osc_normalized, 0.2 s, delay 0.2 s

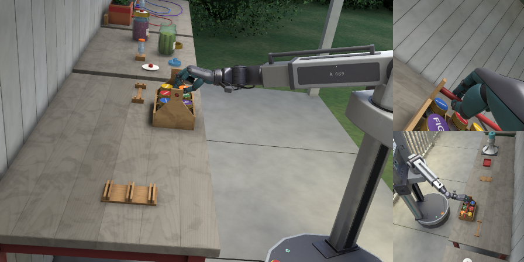R 584 -488 941, 67 -24 -71, 65 -28 71, 8, tips 14 36 122, 23 58 122, 7 59 123, -8 29 64, -17 31 57. Base. Camera 1219 847 1523, -43 -78 -45, -90 42 12

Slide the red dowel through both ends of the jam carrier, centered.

[0.002, 0.002, 0.002, 0.000, 0.000, 0.000, 1.00, 0.000, 0.000, 0.000, 0.000, 0.000, 0.000, 0.000, 0.000, 0.000, 0.000, 0.000, 0.000, 0.000, 0.000, 0.000, 0.000, 0.000, 0.000]
